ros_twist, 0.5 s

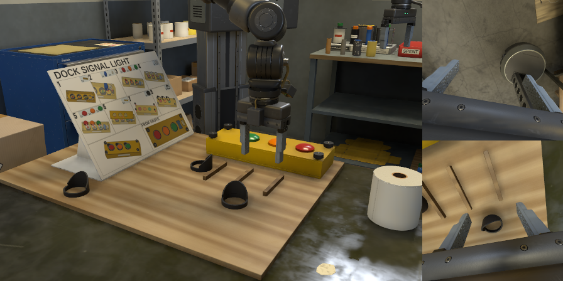R 615 -286 112, 0 1 -100, 90 44 0, 78. L 321 462 284, 0 0 -100, 0 -100 0, 110. Base. Camera 1330 -778 458, -84 42 -34, 45 89 0

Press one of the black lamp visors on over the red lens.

right_twist: {linear: {x: 0.031, y: -0.134, z: 0.001}, angular: {x: 0.00, y: 0.01, z: 0.70}}
right_gripper: {position: 0.078}
left_twist: {linear: {x: 0.000, y: 0.000, z: 0.000}, angular: {x: 0.00, y: 0.00, z: 0.00}}
left_gripper: {position: 0.110}
cmd_vel: {linear: {x: 0.000, y: 0.000}, angular: {z: 0.000}}
